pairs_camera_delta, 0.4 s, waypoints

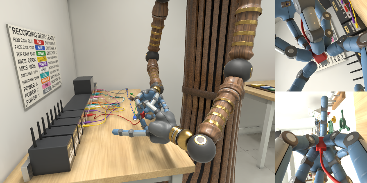R 27 94 713, -30 38 -87, 75 66 3, 19, tips 0 -20 179, 20 0 179, -1 19 178, -19 0 178. L 11 100 698, -64 -26 72, 15 88 45, 34, tips 0 28 162, 133 0 168, 0 -25 162, -133 0 168. Base. Camera 436, -3 -97 -25

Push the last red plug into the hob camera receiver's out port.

R: position x=+0 y=+0 z=+0 grip=-15 thumb thumb_x=-1 thumb_y=+3 thumb_z=-1 index index_x=-3 index_y=+2 index_z=-1 middle middle_x=+1 middle_y=-3 middle_z=-1 ring ring_x=+3 ring_y=-2 ring_z=-1 | L: position x=+3 y=+2 z=-4 grip=-1 thumb thumb_x=+0 thumb_y=-1 thumb_z=+0 index index_x=+12 index_y=+0 index_z=-9 middle middle_x=+0 middle_y=+0 middle_z=+0 ring ring_x=-13 ring_y=+0 ring_z=-10 | base forward=+0 left=+0 turn_left=+0.0
